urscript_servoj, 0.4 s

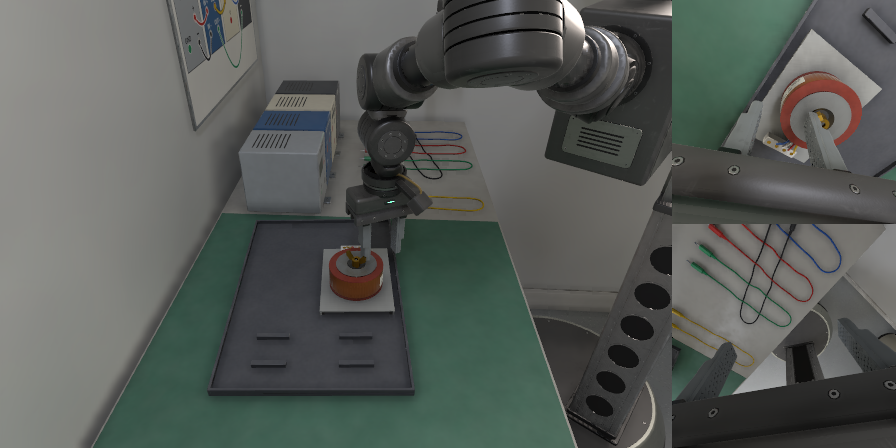R joints 148 -6 -133 101 -30 48 -158, 457 -5 274, 0 0 -100, 0 -100 0, 110. L joints 17 114 -36 136 -61 3 100, 248 528 83, 1 0 -100, 44 90 0, 46. Torso joints 656. Base. Camera -142 1034 565, 58 -59 -56, -73 -69 -3
servoj([2.5819, -0.1106, -2.3134, 1.7604, -0.5155, 0.8430, -2.7623]) # right
rq_move(0) # right
servoj([0.2899, 1.9839, -0.6266, 2.3751, -1.0727, 0.0573, 1.7486]) # left
rq_move(149) # left
set_torso([0.656])
set_base([0.000, 0.000, 0.0000])

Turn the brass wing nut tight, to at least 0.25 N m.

servoj([2.5808, -0.1129, -2.3138, 1.7570, -0.5157, 0.8444, -2.7628]) # right
servoj([0.2969, 1.9868, -0.6586, 2.2632, -1.0637, 0.1019, 1.7890]) # left
set_base([0.000, 0.000, 0.0007])
